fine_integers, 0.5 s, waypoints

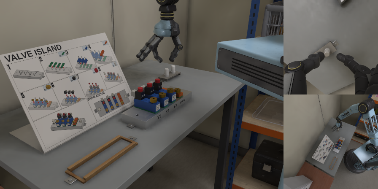R 700 94 114, 0 0 -100, 18 98 0, 32, tips 0 -29 175, 30 124 157, 0 26 178, -30 124 158. Base. Camera -406 702 460, 84 -37 -39, -40 -91 -1
69969,9374,11378,2833,31245,5,3244,0,-2937,17531,3034,12439,15696,0,2637,17761,-3034,12359,15806,0,0,0

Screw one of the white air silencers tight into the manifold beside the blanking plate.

71886,7814,8999,5386,30860,-29,3298,0,-2919,17536,3034,12522,15723,0,2711,17791,-3034,12533,15702,6,0,-3
